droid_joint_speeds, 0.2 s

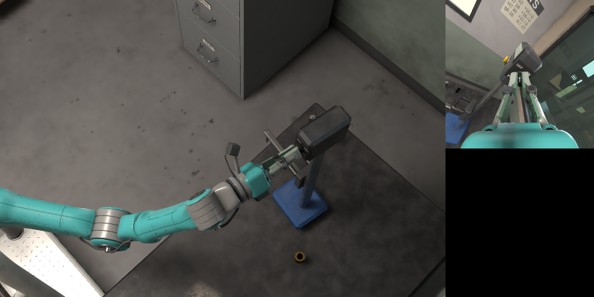R joints 53 72 71 49 -64 -72, 961 -599 551, 99 -17 0, -12 -70 71, 7. Camera 503 -908 1841, 25 31 -92, 72 -69 -3

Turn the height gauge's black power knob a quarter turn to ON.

[0.00, 0.00, 0.00, 0.00, 0.01, 0.41, 0.93]
